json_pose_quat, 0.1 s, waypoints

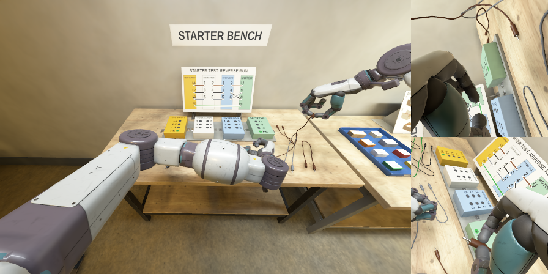R 665 -454 289, -4 4 -100, 70 71 0, 0, tips 23 44 132, 27 70 135, 9 56 78. L 654 -223 128, 79 44 -42, -50 86 -5, 11, tips 24 -36 133, 26 -80 135, 8 -54 93. Base. Head 0 43. Camera 180 0 622, 73 0 -68, 0 -100 0
{"right": {"position": [0.665, -0.454, 0.289], "rotation": [0.026, -0.377, -0.926, -0.010], "gripper": 0.000, "thumb": [0.023, 0.044, 0.132], "index": [0.027, 0.070, 0.135], "middle": [0.009, 0.056, 0.078]}, "left": {"position": [0.654, -0.223, 0.128], "rotation": [0.525, -0.233, 0.810, 0.119], "gripper": 0.011, "thumb": [0.024, -0.036, 0.133], "index": [0.026, -0.080, 0.135], "middle": [0.008, -0.054, 0.093]}, "base": [0.000, 0.000, 0.000], "head": [-0.002, 0.750]}

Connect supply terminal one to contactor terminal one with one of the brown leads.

{"right": {"position": [0.658, -0.458, 0.356], "rotation": [0.030, -0.380, -0.924, -0.010], "gripper": 0.001, "thumb": [0.025, 0.052, 0.129], "index": [0.028, 0.062, 0.131]}, "left": {"position": [0.654, -0.222, 0.128], "rotation": [0.520, -0.232, 0.813, 0.122]}, "head": [0.016, 0.747]}
